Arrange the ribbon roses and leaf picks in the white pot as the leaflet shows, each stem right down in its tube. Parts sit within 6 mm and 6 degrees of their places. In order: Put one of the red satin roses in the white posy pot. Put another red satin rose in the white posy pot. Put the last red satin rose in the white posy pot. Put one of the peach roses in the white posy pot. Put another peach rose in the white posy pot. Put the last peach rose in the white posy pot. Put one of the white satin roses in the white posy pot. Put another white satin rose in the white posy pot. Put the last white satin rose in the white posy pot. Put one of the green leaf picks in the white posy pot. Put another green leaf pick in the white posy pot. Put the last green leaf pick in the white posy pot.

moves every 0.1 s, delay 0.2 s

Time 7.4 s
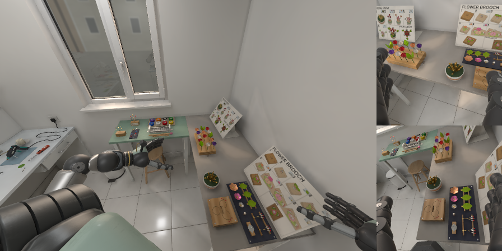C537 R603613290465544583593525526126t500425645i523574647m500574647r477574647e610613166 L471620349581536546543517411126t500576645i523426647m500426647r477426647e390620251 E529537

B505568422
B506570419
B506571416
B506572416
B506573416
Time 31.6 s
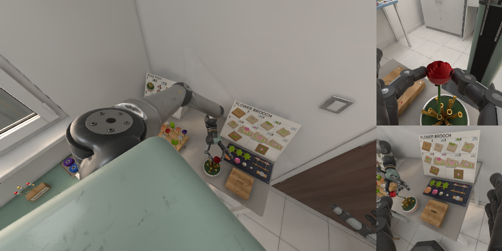C552 R618606254495544590597525493126t500425645i523574647m500574647r477574647e583607134 L540667317508529405401511495029t500524645i523420645m500477646r477415642e491584353 E549552

L501505497
hold
hold
hold
hold
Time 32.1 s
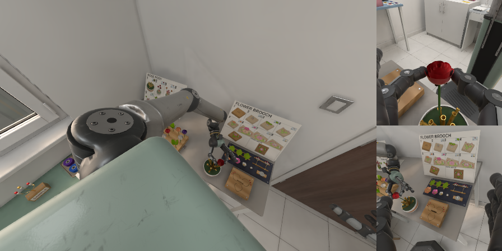C552 R618606254495544590597525493126t500425645i523574647m500574647r477574647e583607134 L543669315509525403400503492029t500524645i523420645m500477646r477415642e498588349 E549552

hold
L498499499
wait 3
L496502499500500502500
L495504500501500503500
L496506500
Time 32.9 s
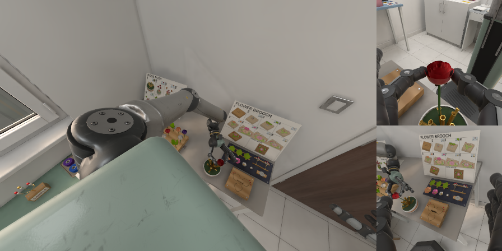C552 R618606254495544590597525493126t500425645i523574647m500574647r477574647e583607134 L543669315509525403400503492029t500524645i523420645m500477646r477415642e498588349 E549552

L497508501
L497511501
L498512502500500500500
L498511501
L498510501
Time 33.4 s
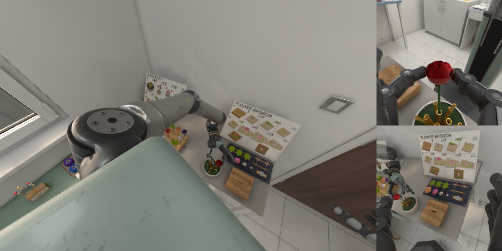C552 R618606254495544590597525493126t500425645i523574647m500574647r477574647e583607134 L542673315508526404400500492029t500524645i523420645m500477646r477415642e500590347 E549552

L497508501
L498506501
L498504500
hold
hold
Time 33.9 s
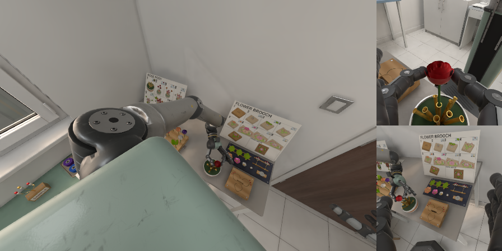C552 R618606254495544590597525493126t500425645i523574647m500574647r477574647e583607134 L541678316508526404400500492029t500524645i523420645m500477646r477415642e502593343 E549552

hold
Lt500495499m500508498
Lt500501500m500501500
Lm500499500
hold
Lt500501500m500499500
Lm500499500
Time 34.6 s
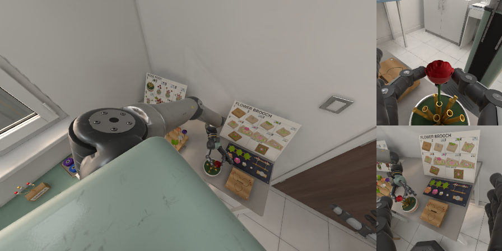C552 R618606254495544590597525493126t500425645i523574647m500574647r477574647e583607135 L541679316508526404400500492031t500525645i523420645m500476646r477415642e502594343 E549552

Lt500506500i500499499m500495500r500499499
Li500488493m500495500r500491494
Li500486492r500487491
Li500485491r500486490
Li500490492r500492494
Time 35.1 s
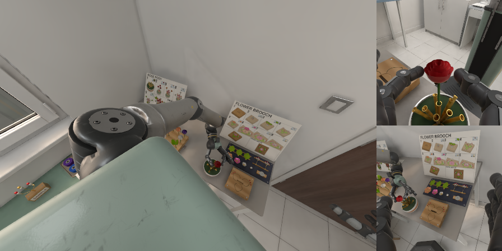C552 R618606254495544590597525493126t500425645i523574647m500574647r477574647e583607134 L541679316508526404400500492041t500530645i523414641m500471647r477411640e502594343 E549552

Lt500501500r500495495
L499496503i500496497r500496497
L498490509i500496497
L494486516501500501500t500502500m500498500
L487484524502499503500i500496497
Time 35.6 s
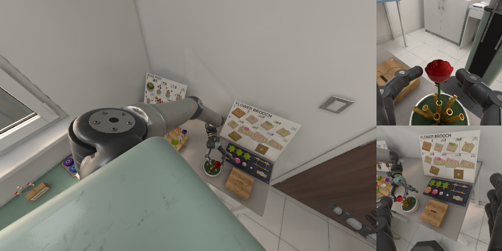C552 R618606254495544590597525493126t500425645i523574647m500574647r477574647e583607134 L541678317508526404400500492044t500532645i523404635m500470647r477399630e502593343 E549552

L478484532505497506500i500496496
L467486537509494512500
L458489540513491517500i500496496e462473526
L455491540515489519500i500498498e446471526
L454492540517486520500e436473524
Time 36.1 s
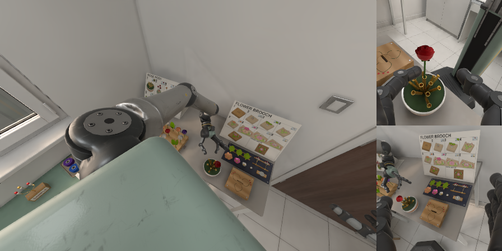C552 R618606254495544590597525493126t500425645i523574647m500574647r477574647e583607134 L530671334510537408402488484047t500533645i523401633m500468646r477398629e495583352 E549552

L456494537517485520500e437475514
L458495535517483519500e439477508
L459496535518480519500i500495496
L460496534518479517500
L460497532517478515500i500496496
